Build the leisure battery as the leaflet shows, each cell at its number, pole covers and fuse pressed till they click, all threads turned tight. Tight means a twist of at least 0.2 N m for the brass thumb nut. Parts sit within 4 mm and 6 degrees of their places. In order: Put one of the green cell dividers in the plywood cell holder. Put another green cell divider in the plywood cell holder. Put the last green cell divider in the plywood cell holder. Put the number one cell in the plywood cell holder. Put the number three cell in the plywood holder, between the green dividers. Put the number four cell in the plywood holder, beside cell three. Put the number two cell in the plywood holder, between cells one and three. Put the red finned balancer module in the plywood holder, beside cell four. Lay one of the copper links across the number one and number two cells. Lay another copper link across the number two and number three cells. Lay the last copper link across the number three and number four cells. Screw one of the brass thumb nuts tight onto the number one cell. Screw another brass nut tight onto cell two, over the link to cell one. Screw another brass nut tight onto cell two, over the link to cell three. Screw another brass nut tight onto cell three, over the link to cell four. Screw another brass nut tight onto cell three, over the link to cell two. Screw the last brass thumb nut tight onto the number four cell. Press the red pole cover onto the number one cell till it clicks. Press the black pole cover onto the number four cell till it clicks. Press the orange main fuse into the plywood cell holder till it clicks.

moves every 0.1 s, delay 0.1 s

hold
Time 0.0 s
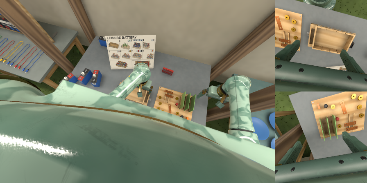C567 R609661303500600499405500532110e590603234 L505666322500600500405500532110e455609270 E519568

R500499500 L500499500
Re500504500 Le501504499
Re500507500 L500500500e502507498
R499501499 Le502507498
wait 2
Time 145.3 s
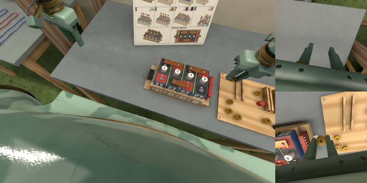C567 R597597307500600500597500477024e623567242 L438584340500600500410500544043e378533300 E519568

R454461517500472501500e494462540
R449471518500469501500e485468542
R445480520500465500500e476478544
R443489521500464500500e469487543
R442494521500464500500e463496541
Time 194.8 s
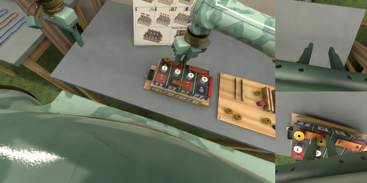C567 R547599326500600500600500505025e603547280 L438584340500600500410500544043e379533300 E519568

R500499499500556500500
R500499499500556500500
R499500499500555500500
R499500500500556500500
R499500500500556500500
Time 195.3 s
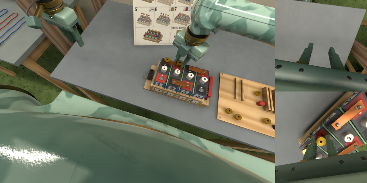C567 R547599326500600500556500417025e603539281 L438584340500600500410500544043e378533300 E519568

R499500500500556500500
R499500500500556500500
R499500500500555500500
R499500500500555500500
R499500500499556500500
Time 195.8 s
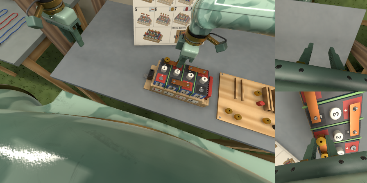C567 R547599326500600500458500409025e602530281 L438584340500600500410500544043e378533301 E519568

R499500500499556500500
R499500500500556500500
R499500500500556500500
R500500500500555500500
R500500500500556500500
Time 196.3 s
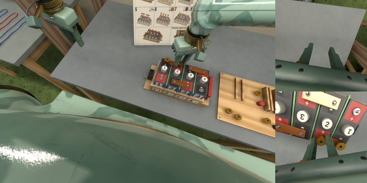C567 R547599326500600500400500490025e600522282 L438584340500600500410500544043e378533301 E519568

R500500500500556500500
R500500500500556499500
R500500500500556499500
R500500500500556500500
R500500500499556500500
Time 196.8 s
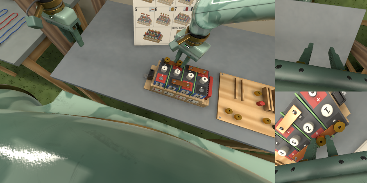C567 R547599326500600500441500581025e596513283 L438584340500600500410500544043e379533300 E519568

R500500500499554499500
R500500500500544499500
R500500500500531499500
R501500500500517500500
R501500500500506500500
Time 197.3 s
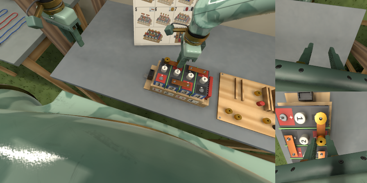C567 R547599326500600500516500599025e590505283 L438584340500600500410500544043e379533300 E519568

hold
hold
R500500500500500500510
R500500500500500500509
hold
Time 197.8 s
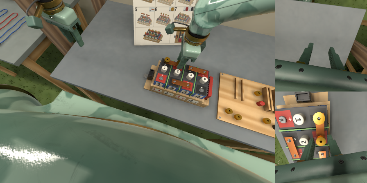C567 R547599327500600500518500598034e590505283 L438584340500600500410500544043e379533300 E519568

R500499499
R500499499500491500500
R500499499500475500500
R500500500500461500500
R500500500500451500500
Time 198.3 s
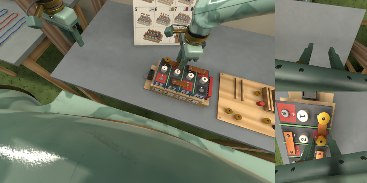C567 R547599326500600500494500600034e591507283 L438584340500600500410500544043e379533300 E519568

R500500499500446500500
R500500500500444501500
R500500500500444501500
R500499500500444500500
R500499499501444500500
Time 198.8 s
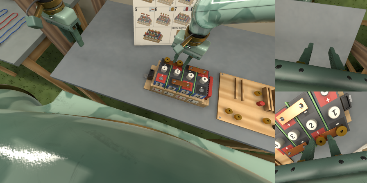C567 R547599326500600500412500548034e598516283 L438584340500600500410500544043e378533300 E519568

R500500499500444500500
R500500499500445500500
R500500500500444500500
R500500500500444500500
R500500500500444500500
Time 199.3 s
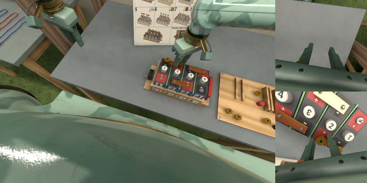C567 R547599326500600500414500449034e601525282 L438584340500600500410500544043e379533300 E519568

R500500499500444501500
R500500499500444501500
R500499499500444500500
R500499500501444500500
R500500500501444500500
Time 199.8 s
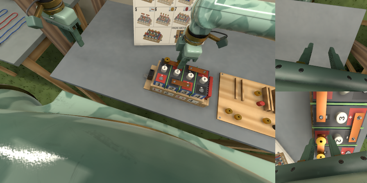C567 R547599326500600499501499400034e603534281 L438584340500600500410500544043e378533300 E519568

R500500499500444500500
R500500499500444500500
R499500500500444500500
R500499500501445500500
R500499500501444500500
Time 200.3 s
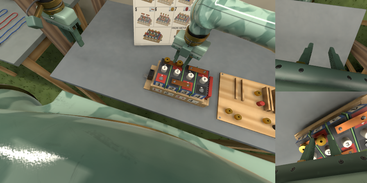C567 R547599326500600499587500450034e603542280 L438584340500600500410500544043e379533300 E519568

R500500499500444500500
R500500499500444500500
R500500500500450500500
R500500500500461500500
R499500499500475500466
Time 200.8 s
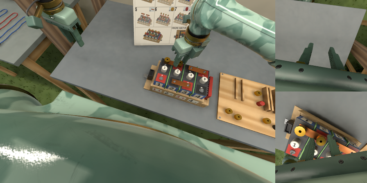C567 R547599326500600500590500544034e602549279 L438584340500600500410500544043e379533300 E519568

R500499499500489500500
hold
hold
R500499500500509500500
R500499500500524500500
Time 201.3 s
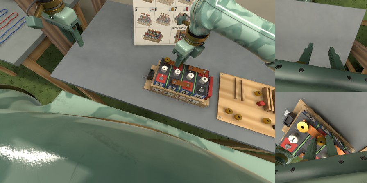C567 R547599326500600500583500556025e602551279 L438584340500600500410500544043e379533300 E519568

R500500499500539500500
R500500499500550500500
R500500499500554500500
R500500499500555500500
R500500499500555500500
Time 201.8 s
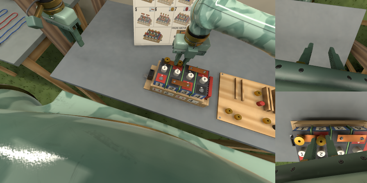C567 R547599326500600500598500479025e603545280 L438584340500600500410500544043e379533300 E519568

R500500499500556500500
R499500499500556500500
R499500499500556500500
R499500500500555500500
R499500500500556500500
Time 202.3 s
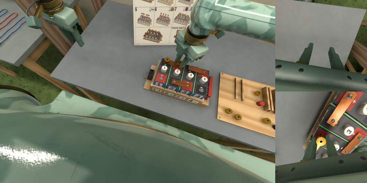C567 R547599326500600500531500405025e603537281 L438584340500600500410500544043e378533300 E519568

R499500500500556500500
R499500500499556500500
R499500500499555500500
R499500500500555500500
R499500500500556500500
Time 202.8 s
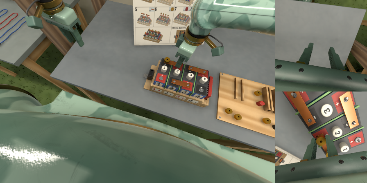C567 R547599326500600500435500424025e602529282 L438584340500600500410500544043e378533301 E519568

R499500500500556500500
R499500500500556500500
R500500500500556500500
R500500500500556500500
R500500500499556500500
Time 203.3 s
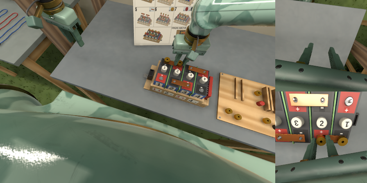C567 R547599326500600500402500518025e600520282 L438584340500600500410500544043e379533301 E519568

R500500500499556500500
R500500500500555499500
R500500500500556499500
R500500500500555499500
R500500500500549499500
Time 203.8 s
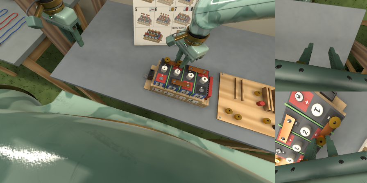C567 R547599326499600500465500594025e595511283 L438584340500600500410500544043e379533301 E519568

R500500500499538500500
R500500500499525500500
hold
R500500500500502500500
hold
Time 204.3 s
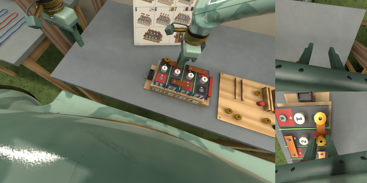C567 R547599326500600500514500599025e591506283 L438584340500600500410500544043e379533300 E519568

hold
R500500500500500500510
R500500500500500500509
hold
hold
R500500499500491500500
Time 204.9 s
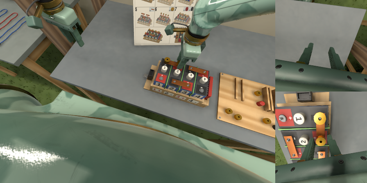C567 R547599327500600500514500599034e591506283 L438584340500600500410500544043e379533300 E519568

R500500499500476500500
R500499499500461500500
R500500499500450500500
R500500500500445500500
R500500500500444500500
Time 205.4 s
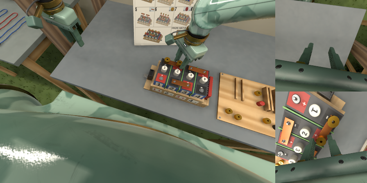C567 R547599326500600500453500588034e594511283 L438584340500600500410500544043e379533300 E519568

R500499500500443501500
R500499499500443501500
R501500499500444500500
R500500499500444500500
R499500500500444500500
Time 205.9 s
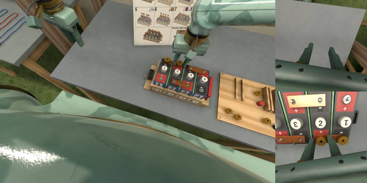C567 R547599326500600500400500503034e600521282 L438584340500600500410500544043e378533300 E519568

R500500500500443500500
R500500500500443501500
R500500499500443501500
R500500499501444500500
R500499500501444500500
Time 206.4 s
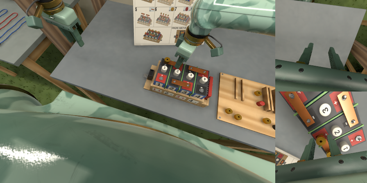C567 R547599326500600499448499415034e602530282 L438584340500600500410500544043e379533300 E519568

R500499500500443500500
R500500499500443500500
R500500499500444500500
R500500500500444500500
R500500500500443500500
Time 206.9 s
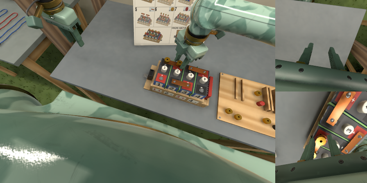C567 R547599326500600499548499412034e603538281 L438584340500600500410500544043e379533300 E519568

R500500499501443500500
R500500499501450500500
R500499500500461500500
R500499500500475500466
R500500499500489500500
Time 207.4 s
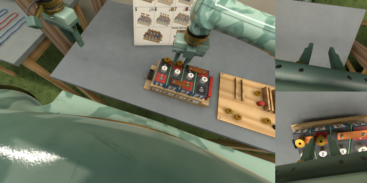C567 R547599326500600500598500481033e603545280 L438584340500600500410500544043e379533300 E519568

R500500499
hold
R500500499500509500500
R500500499500525500500
R500500499500539500500
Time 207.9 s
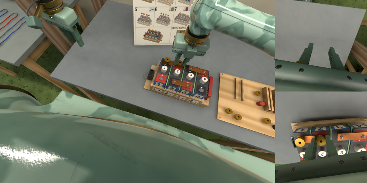C567 R547599326500600500597500476025e603545280 L438584340500600500410500544043e379533300 E519568

R499500499500549500500
R499500499500555500500
R499500499500556500500
R499500499500556500500
R499500499500557500500
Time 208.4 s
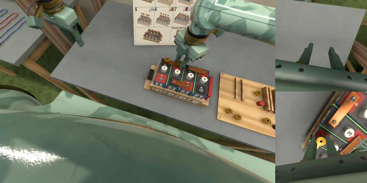C567 R547599326500600500538500408025e603538281 L438584340500600500410500544043e378533300 E519568

R499501499500557500500
R499501500500556500500
R499501500500556500500
R499501500500556500500
R499501500500556500500
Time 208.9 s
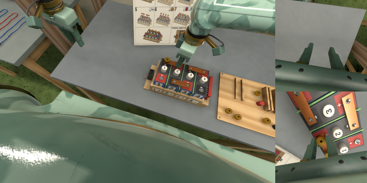C567 R547599326500600500439500421025e602530282 L438584340500600500410500544043e378533301 E519568

R499501500500556500500
R499501500500556500500
R499501500500556500500
R499501500500557500500
R500501500499556500500
